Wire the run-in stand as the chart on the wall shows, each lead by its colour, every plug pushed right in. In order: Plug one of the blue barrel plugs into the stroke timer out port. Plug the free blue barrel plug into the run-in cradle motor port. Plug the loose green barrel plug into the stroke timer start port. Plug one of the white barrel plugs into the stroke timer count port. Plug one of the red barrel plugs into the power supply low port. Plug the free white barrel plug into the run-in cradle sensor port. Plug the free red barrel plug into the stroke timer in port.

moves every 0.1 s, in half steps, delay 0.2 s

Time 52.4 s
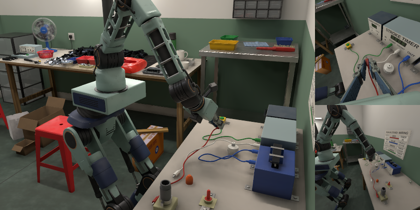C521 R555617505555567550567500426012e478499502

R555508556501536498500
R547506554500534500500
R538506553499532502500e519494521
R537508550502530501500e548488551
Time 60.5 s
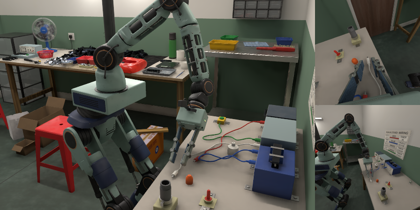C521 R512628463463565434413500549030e515505543

hold
R497508492
R491516485500500500497
R491522485
R492522488
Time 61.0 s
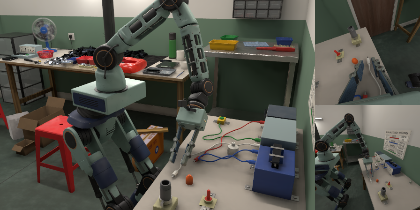C521 R512628462463565433413500549030e515505542

R495518491
R496516494
hold
R500504500
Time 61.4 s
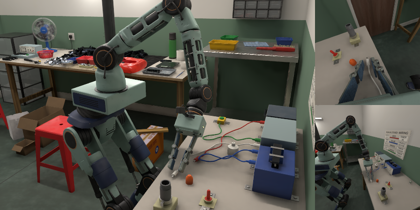C521 R510633459463565433413500549027e518509540

hold
R500500500500500500473
hold
R500500500
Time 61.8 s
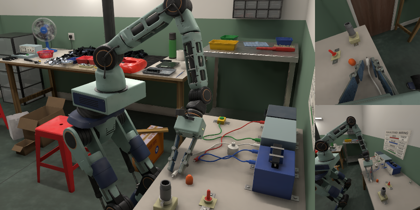C521 R510634459463565433413500549027e518510540

hold
hold
hold
hold
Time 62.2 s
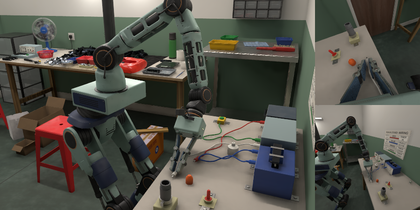C521 R510634459463565433413500549012e518510540

hold
R502488501500494500500
R502472501500486500500
R500454500498476499500
R503440499498470499500
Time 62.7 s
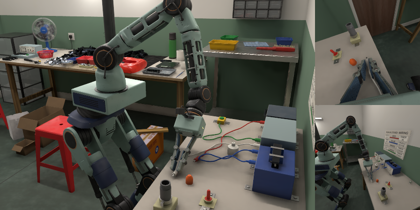C521 R510632459465565432411500546012e518509541

R506436500499466502500
R507438499499466502500
R512444498499464502500
R518448499500464500500
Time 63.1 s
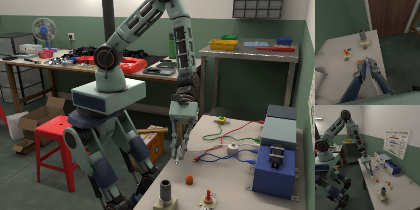C521 R511620459482565426403500523012e510498548

R526458496498464499500
R535468495497464501500
R546482493499464502500
R556492491500462500500
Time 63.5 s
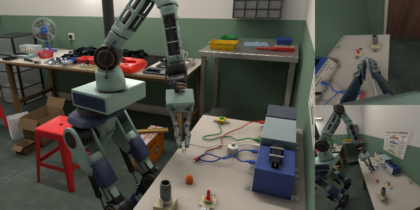C521 R516610458503564424400500496012e499488550

R561500489500462500500
R566502489500462500500
R568504488500462500500
R566506487501462498500
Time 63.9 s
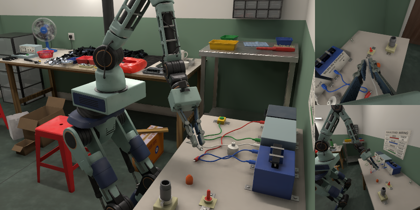C521 R529609456524564427405499468012e494486544

R566506487501462498500
R565508486498462499500
R558516485498462499500
R549524486501464498500
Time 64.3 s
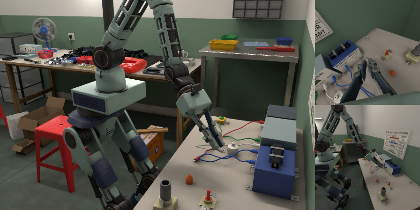C521 R544610454543564437418499443012e491487534

R544536484501462498500
R537546483500462500500
R529550482500464500500
R522552483501466498500e483552421
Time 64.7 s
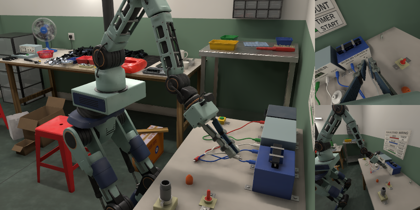C521 R555616451559564451436499423012e489493519

R513544486501474498500
R508532490500482500500
R504516495
R501506498500498500500
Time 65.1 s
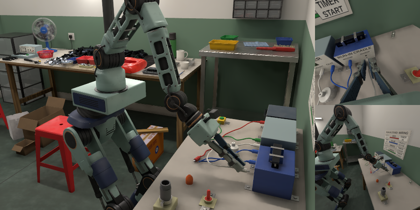C521 R559626448569564466455500411012e486503503

hold
hold
R505498498500498500500
R510498496
R511500494
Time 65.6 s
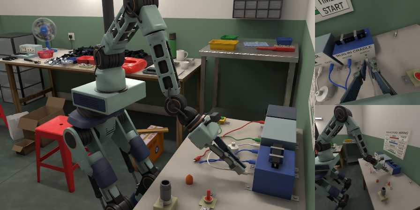C521 R560628447570564467458500409012e485505500

R510500496
R510498496
R511498494499500497500
R516498494
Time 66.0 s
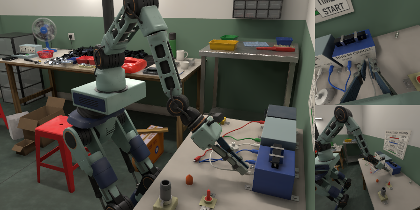C521 R562628446570564468458500409012e485506500

R518496493
R522496490
R524496489498500495500
R522496490
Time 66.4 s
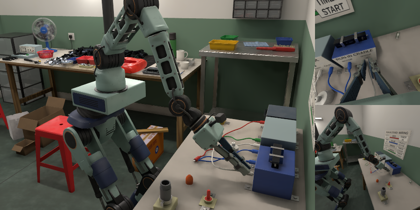C521 R563628446570564468458500409012e486506499

hold
R510496496499500497500
R503498497
R500498500498500499500
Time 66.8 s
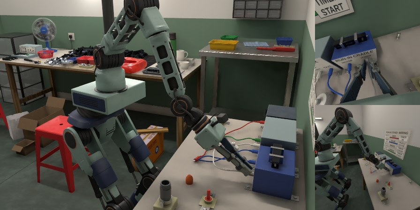C521 R564628445570564468458500409012e486507499

R497500503
R495500502
hold
hold
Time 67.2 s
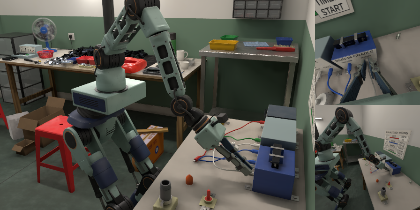C521 R564628445570564468458500409012e486507499

R498500499502500501512
R500500500
R503498499
R502496501
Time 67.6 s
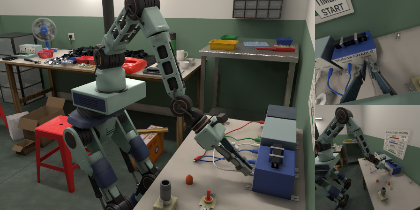C521 R564628445570564468458500409014e486507499

R492484503
R484472508498506499504
R479466513497516497500
R480466517498526495500
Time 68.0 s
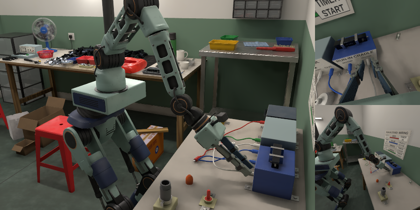C521 R564626445570564468458500409024e485505500

R480474522498534495500
R480480526498536495500
R480488531497536497500
R479494535496538498500
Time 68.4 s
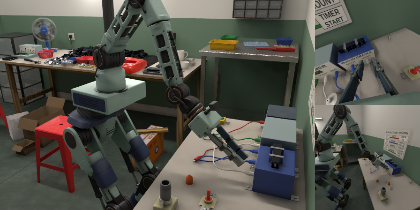C521 R559619449565561455442501418028e489498511

R482496538496538498500
R483498541498538499500
R480502542498538499500
R481502544498538499500
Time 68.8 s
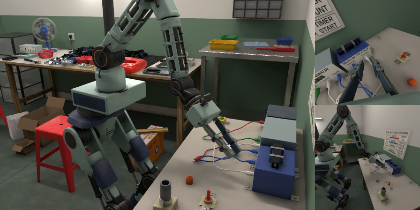C521 R554617456551558437422501437028e498495527

R484502543498538499500
R485502541500538500500
R485502541499536502500e522510557
R485502541499536502500
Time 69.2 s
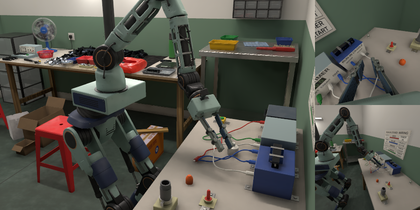C521 R550617465532557424408501462028e506495543

R483502541500538500500
R483502541502538501500
R484504539502536501500
R484504539503538499500
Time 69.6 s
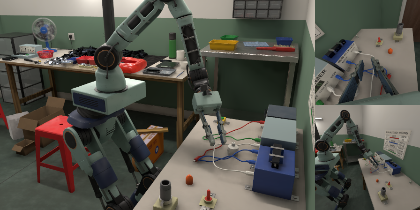C521 R546616474509557418401500489028e510497554

R484506532504538500500
R482508527504538500500
R483514521504538500500
R485518515504536500500
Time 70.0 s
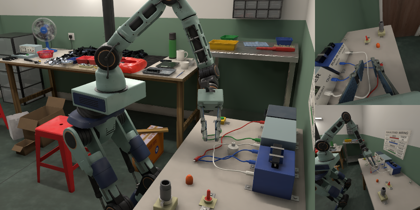C521 R542617482487558420401500517028e512500556

R486522507505536498500
R488524502505536498500
R486526496506536496500
R490528493506530496500
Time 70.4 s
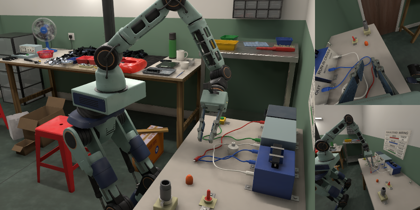C521 R538621486466561429410500543028e516505552

R492524492505522498500
R495518491503516497500
R496508494503508499500
hold
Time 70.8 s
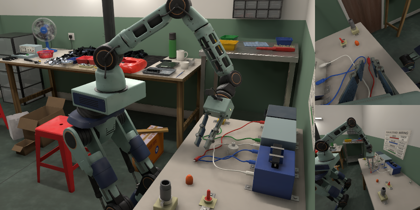C521 R536626485452565441422500563028e520511545

R502500501500500500500
hold
R498502499501500498492
R494512493499502497500
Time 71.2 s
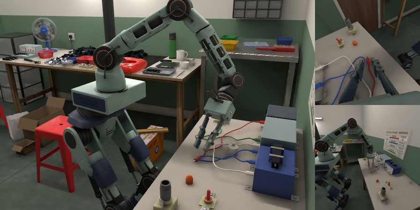C521 R536627484450565443425499566028e520513543

R491522490
R492528492
R496528494
R493520491e508514501
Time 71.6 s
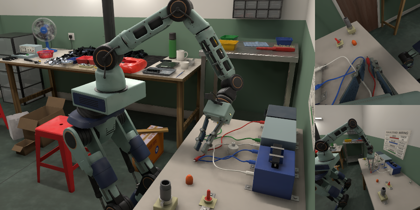C521 R535630483450566444425501567020e521514542

R488510486
R490502492
R497500497
hold
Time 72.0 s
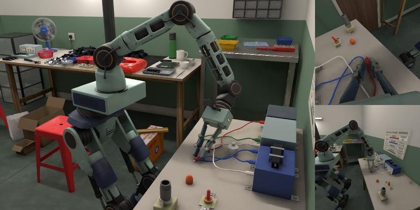C521 R533634481450566443426501567020e523517542

R500500500500502500480
hold
hold
hold
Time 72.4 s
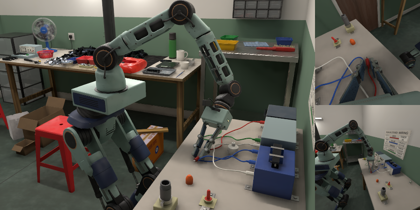C521 R533634481450566444426501567018e522517542

hold
hold
R501488503500494500500
R500474506500486500500
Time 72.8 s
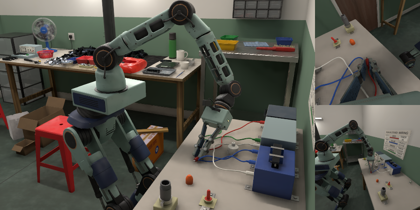C521 R532634481450566444426501567012e522517541

R500458511500478500500
R501448513500472500500
R506442516499466502500
R508444516499466502500
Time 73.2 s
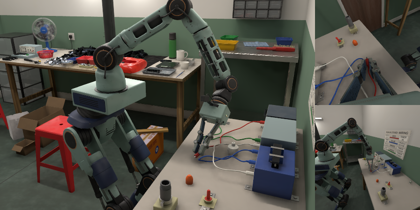C521 R532629482455566439420501560012e519510544

R513450521499466502500
R519456523500464500500
R525464523500466500500
R529472525500466500500
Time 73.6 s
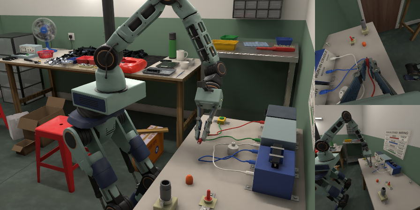C521 R534617486473566430407500536012e510497551

R535482530499464502500
R542490533499464502500e485486526
R551498534500464500500
R552504535501464498500
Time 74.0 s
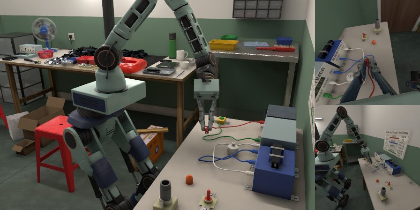C521 R541611491493566425400500510012e502490556

R552506535501464498500
R555506534500464500500
R555506534500464500500
R556506532500464500500
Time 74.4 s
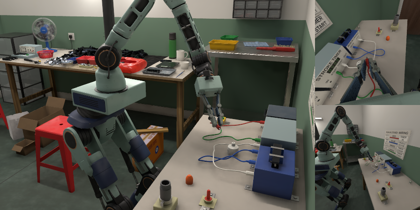C521 R552611499513566426402500483012e501489560

R554506531500464500500
R554506531500462500500
R553506529501462498500
R552508526501464498500
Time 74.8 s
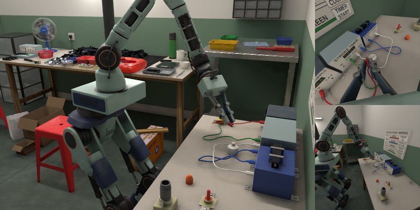C521 R565613506532566432410499457012e502490562

R552512522500464500500
R549518518500464500500
R543526512500464500500
R538532503500464500500
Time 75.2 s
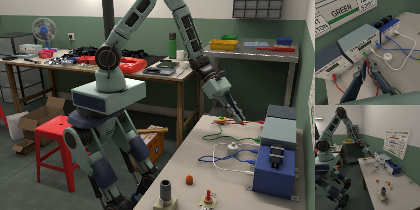C521 R577615511550566444425499433012e503491560

R534538497501464498500
R527540492501468498500
R519536491501474498500
R512528492500482500500
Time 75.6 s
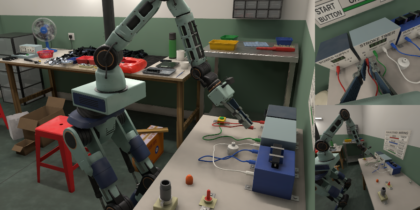C521 R585622513563566459446499416012e507495549

R505514493
hold
hold
hold
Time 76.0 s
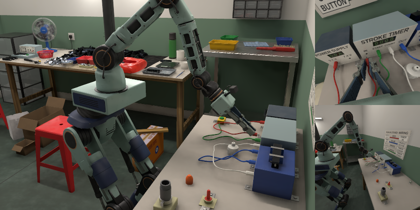C521 R588628512568566468458499409012e510500540

hold
R505496493501498498500
R509494489
R508496490
R506500496
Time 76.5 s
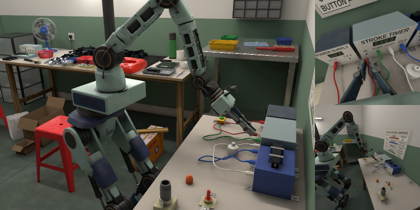C521 R589628511569566468459500409012e510500539

R508500497
R510500496
R510498496
R511498494501500498500
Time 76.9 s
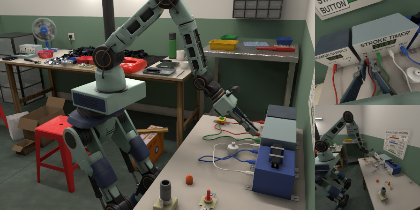C521 R591627510569566469459500409012e510501538

R514496493
R519496491499500497500
R522496490
R525496487498502495500
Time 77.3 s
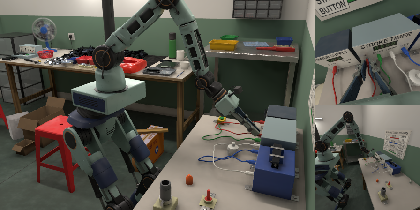C521 R592628509569566470459501409012e510501538

R523496488
R516494492
R509494493497500497500
R503496497
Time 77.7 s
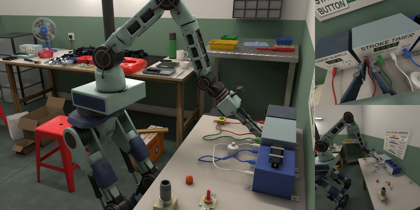C521 R594628509568566469459501409012e511502538

R498498499499500497500
R496498500
R496498500500500500500
hold
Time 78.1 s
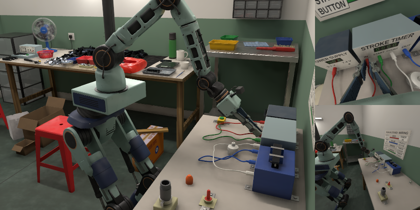C521 R594628509569566469459500409012e511502538

hold
R498498499500500500512
R501498498
hold
R498498499500500500507
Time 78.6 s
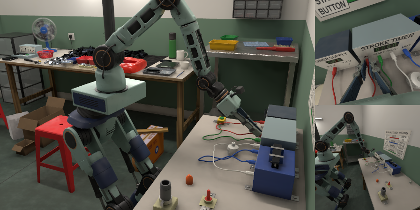C521 R594628509569566470459501409012e510502538

R492486503
R482468507500500500503
R464446518
R449432524500500500523
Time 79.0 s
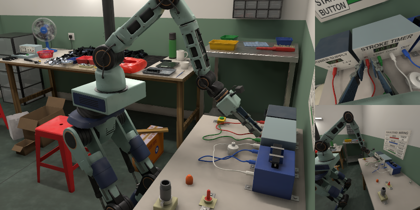C521 R593626509569566470459501409026e509500538

R438424528
R436424527499500502530
R439426526
R442428525500500500510
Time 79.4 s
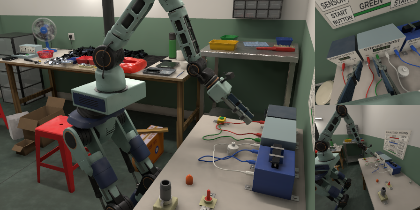C521 R582612513569566469459501409046e496488543

R455444520
R470464514
R486484507
R497494503
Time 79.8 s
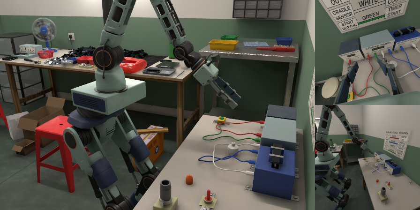C521 R570597519569565469459501409070e478477551

hold
hold
hold
hold
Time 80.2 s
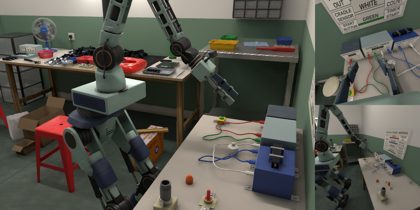C521 R568595519569566469459500409070e474475552

hold
hold
hold
hold
